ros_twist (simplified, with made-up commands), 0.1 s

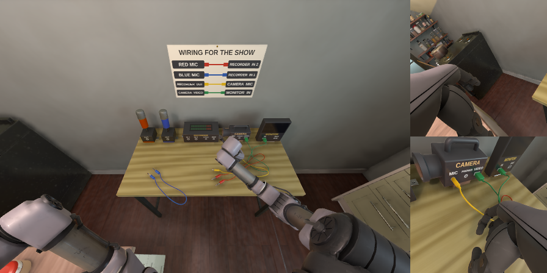R 423 -479 70, 23 18 -96, -28 -93 -25, 11, tips 15 28 108, 23 65 110, 5 43 74, -11 40 66, -27 37 59. L 586 204 310, 9 -4 -100, -93 -36 -7, 96, tips 15 12 123, 26 -105 124, 5 -106 125, -16 -106 122, -40 -102 103. Base. Head -46 49. Camera 215 -56 780, 46 -47 -75, -72 -70 0

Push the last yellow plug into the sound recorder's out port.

right_twist: {linear: {x: -0.037, y: 0.118, z: -0.025}, angular: {x: -0.38, y: 0.09, z: 0.54}}
right_gripper: {position: 0.011}
right_thumb: {thumb_x: 0.000, thumb_y: 0.000, thumb_z: 0.000}
right_index: {index_x: 0.000, index_y: 0.000, index_z: 0.000}
right_middle: {middle_x: 0.000, middle_y: 0.000, middle_z: 0.000}
right_ring: {ring_x: 0.000, ring_y: 0.000, ring_z: 0.000}
right_little: {little_x: 0.000, little_y: 0.000, little_z: 0.000}
left_twist: {linear: {x: 0.000, y: 0.000, z: 0.000}, angular: {x: 0.00, y: 0.00, z: 0.00}}
left_gripper: {position: 0.096}
left_thumb: {thumb_x: 0.000, thumb_y: 0.000, thumb_z: 0.000}
left_index: {index_x: 0.000, index_y: 0.000, index_z: 0.000}
left_middle: {middle_x: 0.000, middle_y: 0.000, middle_z: 0.000}
left_ring: {ring_x: 0.000, ring_y: 0.000, ring_z: 0.000}
left_little: {little_x: 0.000, little_y: 0.000, little_z: 0.000}
cmd_vel: {linear: {x: 0.000, y: 0.000}, angular: {z: 0.00}}
head: {pan: 0.00, tilt: 0.00}
